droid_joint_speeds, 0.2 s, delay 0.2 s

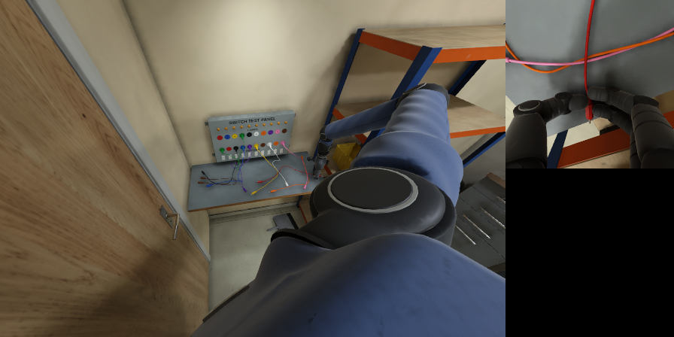R joints 62 89 -109 78 -46 7 147, 363 -936 1, -6 -1 -100, 43 -90 -1, 1, tips 0 -14 156, 15 5 158, -15 15 159. Torso joints 913. Base. Head -44 46. Camera 110 -68 909, 49 -48 -73, -70 -72 0

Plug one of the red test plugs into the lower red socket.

[0.00, 0.01, 0.01, 0.01, -0.01, -0.01, 0.00, 0.81, 0.000, -0.002, -0.003, 0.000, 0.025, -0.001, 0.000, 0.000, -0.004, 0.000, 0.000, 0.000, 0.00, 0.00, 0.00]
